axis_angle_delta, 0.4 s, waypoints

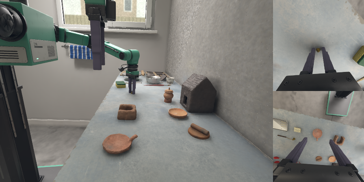R 398 -333 247, 0 0 -100, 0 100 0, 80. L 534 162 14, 0 0 -100, -58 81 0, 23. Camera 441 -699 284, 13 95 -29, 99 -13 3

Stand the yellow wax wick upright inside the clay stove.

right position: 0.0 0.0 0.0; rotation: -0.60 -0.80 -0.06 0.1
left position: -0.1 0.1 0.0; rotation: 0.49 0.87 -0.02 0.1; gripper: 1.7
